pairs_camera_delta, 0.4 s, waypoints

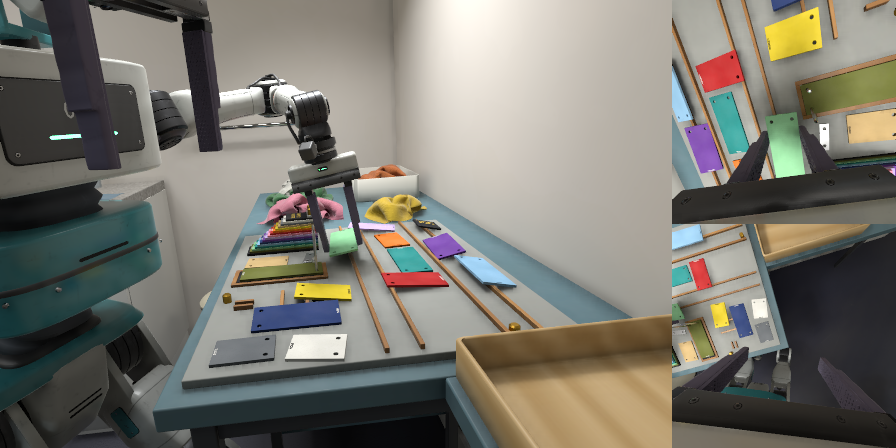R -159 -72 380, 7 96 26, -32 26 -91, 128. L 12 34 812, 24 94 26, -97 23 8, 55. Base. Camera 294, -7 -96 -26

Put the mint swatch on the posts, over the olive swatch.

R: position x=+0 y=+0 z=+0 | L: position x=-14 y=-77 z=-25 rotation rx=-2.0 ry=-8.1 rz=-1.2 grip=-8 | base forward=+0 left=+0 turn_left=+0.0
